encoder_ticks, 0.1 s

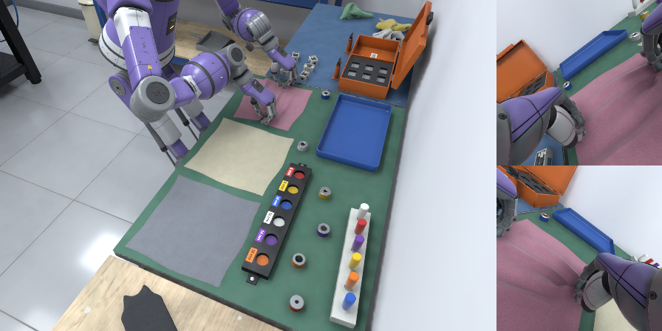R joints 66 44 -77 127 13 -84 79, 414 -97 13, 0 0 -100, 100 0 0, 1, tips 17 45 119, 20 60 123, 4 63 123, -12 63 122. L joints 34 28 -38 127 1 -87 46, 415 102 14, 0 0 -100, -100 0 0, 6, tips 16 -40 120, 21 -58 123, 4 -65 124, -12 -63 122. Torso joints 436. Base. Camera 723 -944 731, -27 63 -73, 92 39 0
2802,2550,1168,3487,2192,1094,2951,1,17,45,119,20,60,123,4,63,123,-12,63,122,2429,2366,1610,3491,2060,1053,2574,6,16,-40,120,21,-58,123,4,-65,124,-12,-63,122,436,0,0,2048

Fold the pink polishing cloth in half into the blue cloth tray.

2802,2550,1167,3487,2192,1094,2951,0,17,47,119,21,55,122,4,60,123,-12,60,122,2429,2366,1610,3490,2061,1053,2574,13,15,-28,124,21,-65,125,4,-67,125,-12,-64,122,436,0,0,2048
